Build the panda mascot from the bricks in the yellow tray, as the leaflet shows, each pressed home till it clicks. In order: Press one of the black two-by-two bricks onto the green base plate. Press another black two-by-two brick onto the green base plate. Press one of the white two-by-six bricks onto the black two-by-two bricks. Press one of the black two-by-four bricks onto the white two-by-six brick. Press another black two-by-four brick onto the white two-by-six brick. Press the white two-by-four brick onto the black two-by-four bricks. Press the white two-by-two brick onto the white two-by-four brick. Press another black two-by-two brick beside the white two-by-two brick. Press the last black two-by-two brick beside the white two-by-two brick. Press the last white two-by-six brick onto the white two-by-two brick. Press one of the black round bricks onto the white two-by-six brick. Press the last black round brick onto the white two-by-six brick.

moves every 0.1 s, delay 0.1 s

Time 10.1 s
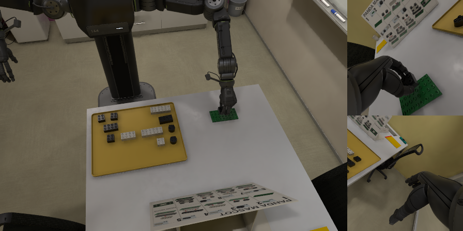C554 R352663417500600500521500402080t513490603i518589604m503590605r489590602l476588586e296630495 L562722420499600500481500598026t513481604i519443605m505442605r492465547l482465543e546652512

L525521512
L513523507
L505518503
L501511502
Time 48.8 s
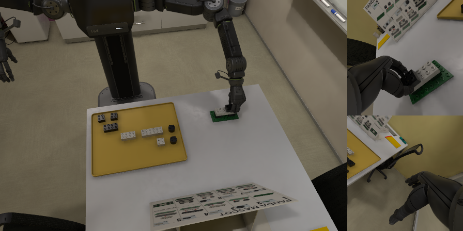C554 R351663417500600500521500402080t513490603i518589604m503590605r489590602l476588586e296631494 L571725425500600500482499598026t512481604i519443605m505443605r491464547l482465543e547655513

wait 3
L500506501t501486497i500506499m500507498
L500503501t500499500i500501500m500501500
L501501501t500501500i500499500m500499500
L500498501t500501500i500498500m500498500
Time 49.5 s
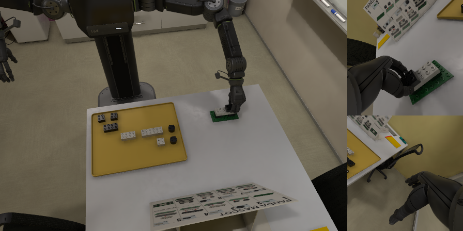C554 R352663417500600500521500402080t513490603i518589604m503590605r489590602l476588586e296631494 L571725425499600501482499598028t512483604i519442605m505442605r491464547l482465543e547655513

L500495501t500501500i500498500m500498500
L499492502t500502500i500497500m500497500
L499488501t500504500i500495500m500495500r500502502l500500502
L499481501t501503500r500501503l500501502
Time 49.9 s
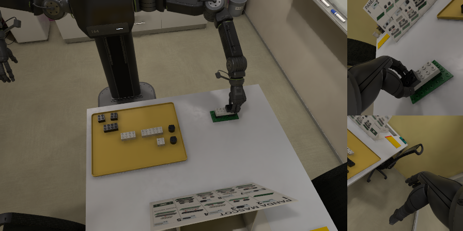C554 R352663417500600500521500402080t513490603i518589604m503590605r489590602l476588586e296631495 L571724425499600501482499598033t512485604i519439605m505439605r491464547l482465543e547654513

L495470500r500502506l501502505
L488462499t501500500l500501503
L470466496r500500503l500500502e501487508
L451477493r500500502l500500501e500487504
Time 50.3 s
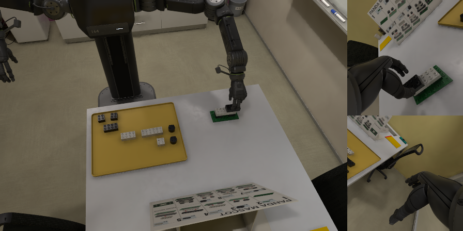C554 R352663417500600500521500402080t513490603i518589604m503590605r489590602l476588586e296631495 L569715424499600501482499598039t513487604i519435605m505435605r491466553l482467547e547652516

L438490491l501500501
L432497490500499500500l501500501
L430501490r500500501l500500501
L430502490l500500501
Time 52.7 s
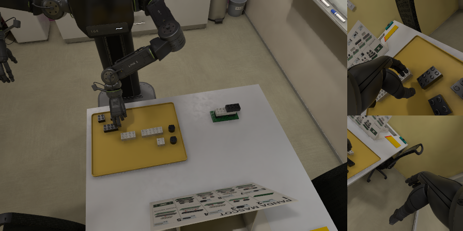C554 R352663417500600500521500402080t513490603i518589604m503590605r489590602l476588586e296631495 L440723402501600500478500597039t513487604i519435605m505435605r491466555l482467550e501653458

L482501499
L492500500
hold
hold
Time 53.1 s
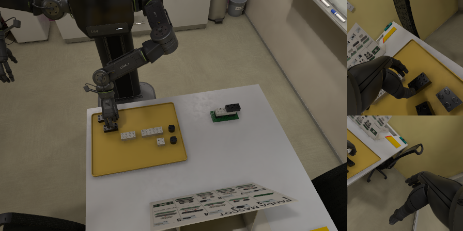C554 R352663417500600500521500402080t513490603i518589604m503590605r489590602l476588586e296631495 L433723401500600500477500597039t513487604i519435605m505435605r491466555l482467550e493654456

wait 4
L502499502
hold
L502499501
hold
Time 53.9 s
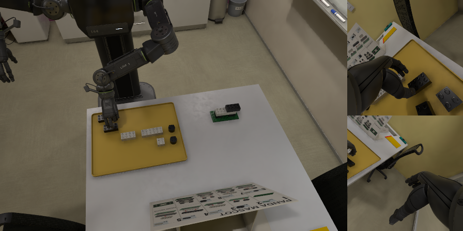C554 R352663417500600500521500402080t513490603i518589604m503590605r489590602l476588586e296631495 L434723401500600500477500597039t513487604i519435605m505435605r491466555l482467550e494654456

hold
L501505501
L501511501
L501516501
L501518501
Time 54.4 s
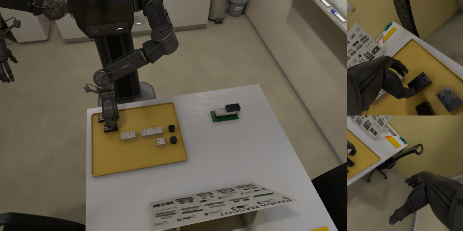C554 R352663417500600500521500402080t513490603i518589604m503590605r489590602l476588586e296631495 L434725401500600500477500597039t513487604i519435605m505435605r491466555l482467550e493655456

L501518501500500500500
L501517501
L500516501
L500514501
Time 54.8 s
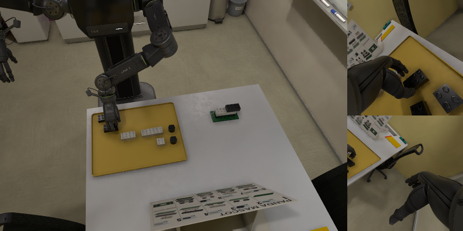C554 R352663417500600500521500402080t513490603i518589604m503590605r489590602l476588586e296631495 L434731401500600500477500597039t513487604i519435605m505435605r491466555l482467550e493659456

hold
L501505501
Le497498499
hold
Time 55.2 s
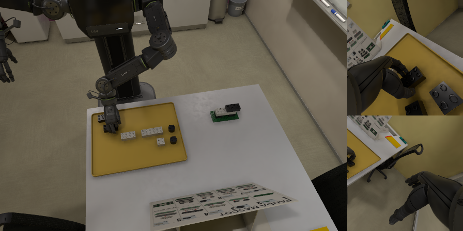C554 R352663417500600500521500402080t513490603i518589604m503590605r489590602l476588586e296631495 L434734401500600500477500597039t513487604i519435605m505435605r491466555l482467550e492662456

hold
hold
hold
Lt500495500i501504500m501505500
hold
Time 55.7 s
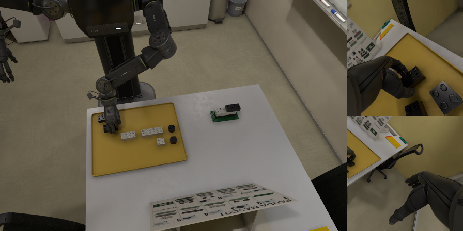C554 R352663417500600500521500402080t513490603i518589604m503590605r489590602l476588586e296631495 L434735401500600500477500597039t513487604i519435605m505435605r491466555l482467550e491661455

Lt500495500i500504500m500505500
Lt500496500i500504500m500505500
Lt500501500i500504500m500501500
Li500504500
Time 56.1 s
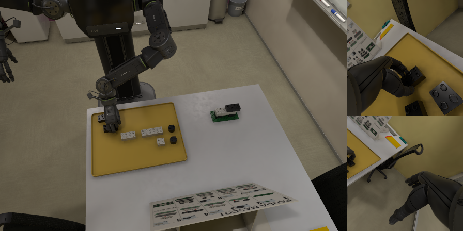C554 R352663417500600500521500402080t513490603i518589604m503590605r489590602l476588586e296631495 L434735401500600500477500597030t513482605i520440605m505440606r491466555l482467550e491661455

Lt500494499i500501500m500503499
Lt501487497i499502499m500506498r500500498l500500498
Lt501482496i499504499m499507498
Lt501485497i499506499r500500497
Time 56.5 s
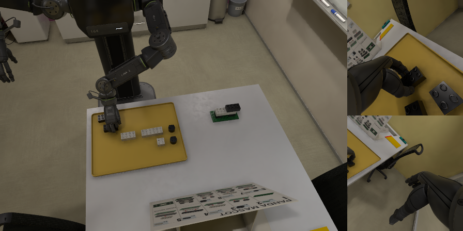C554 R352663417500600500521500402080t513490603i518589604m503590605r489590602l476588586e296631495 L434735401500600500477500597028t513482604i520441605m506441605r491466555l482467549e491661455

L501495501m499508497l501500498
L501487501i499507498r500500498
L503476502r500500498l501500498
L508463503
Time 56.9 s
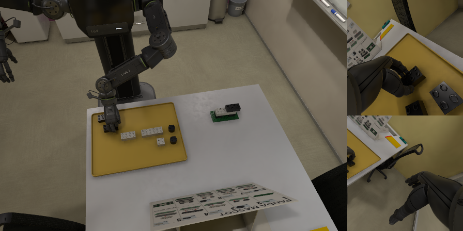C554 R352663417500600500521500402080t513490603i518589604m503590605r489590602l476588586e296631495 L434734401500600500477500597027t513481604i520441605m505442605r491466552l483467547e492660455

L522461505i500506499r500500498l500500498
L541468507e539476514
L557478509500501500500r500499498l500500498e550481521
L567486511e556484528
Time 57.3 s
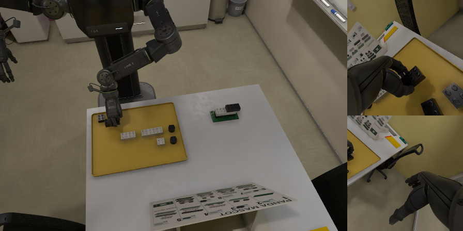C554 R352663417500600500521500402080t513490603i518589604m503590605r489590602l476588586e296631495 L439722402500600499477501597027t513481604i520441605m505442605r492466550l482467545e499654457

L570490512501501500500e555488532
L571492513r500499498l500499499e553490536
L571492513e551491540
L572492513e548493543
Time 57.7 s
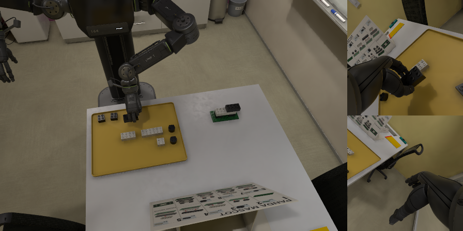C554 R352663417500600500521500402080t513490603i518589604m503590605r489590602l476588586e296631495 L461719406500600500478500598027t513481604i520441605m505442605r492465548l482467543e517649467

L572492513500501500500e543493545
L571492513
L571492512
L571492512501501499500
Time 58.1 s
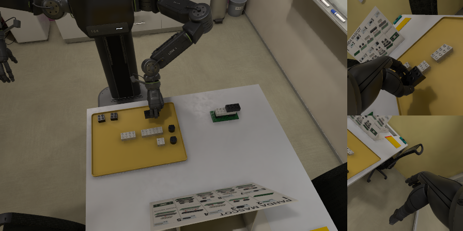C554 R352663417500600500521500402080t513490603i518589604m503590605r489590602l476588586e296631495 L484716410500600500479500598027t513481604i520441605m505442605r492465547l482466543e532647482

L571492512e526497545
L571492513
L571492512
L571493512500500500500t500486496m501507498r500499500l500499500
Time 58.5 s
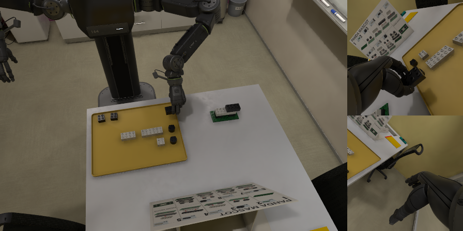C554 R352663417500600500521500402080t513490603i518589604m503590605r489590602l476588586e296631495 L507714414500600501480499598027t513481604i520441605m505442605r492465547l482466543e541646497

L571494512500501500500
L571496513e510503533
L571498513e507502525
L570499512
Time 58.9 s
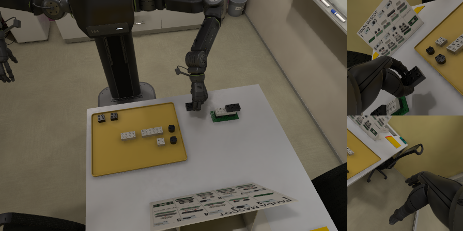C554 R352663417500600500521500402080t513490603i518589604m503590605r489590602l476588586e296631495 L530712417500600501481499598027t512481604i520441605m506441605r492464547l482465543e546648510

L565502511
L556507510500501499500
L542512508
L526516505
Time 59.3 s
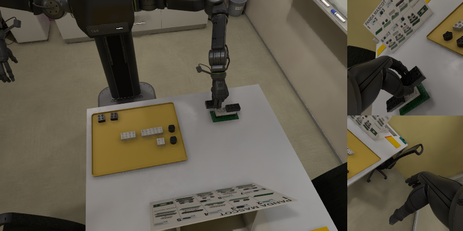C554 R352663417500600500521500402080t513490603i518589604m503590605r489590602l476588586e296631495 L551713421499600501481499598027t512481604i520441605m506441605r492464547l482465543e547649516

L512515503
L504510501
hold
hold
